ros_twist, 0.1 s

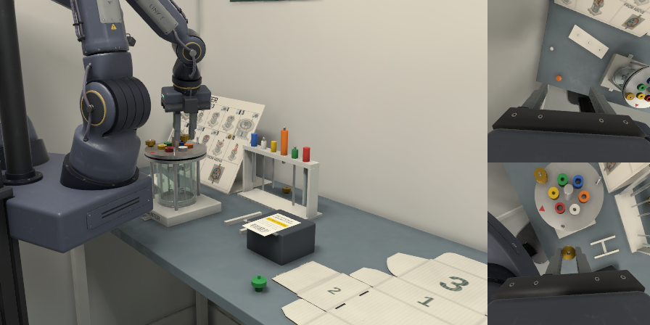R 299 -196 1010, 16 20 -97, 78 -62 0, 25. L 462 185 1072, 0 0 -100, -13 -99 0, 82. Base. Camera -710 -932 1290, 84 47 -27, 49 -87 0

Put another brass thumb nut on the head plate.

right_twist: {linear: {x: 0.060, y: 0.123, z: -0.026}, angular: {x: 0.01, y: -0.01, z: 0.53}}
right_gripper: {position: 0.000}
left_twist: {linear: {x: 0.000, y: 0.000, z: 0.000}, angular: {x: 0.00, y: 0.00, z: 0.00}}
left_gripper: {position: 0.082}
cmd_vel: {linear: {x: 0.000, y: 0.000}, angular: {z: 0.00}}
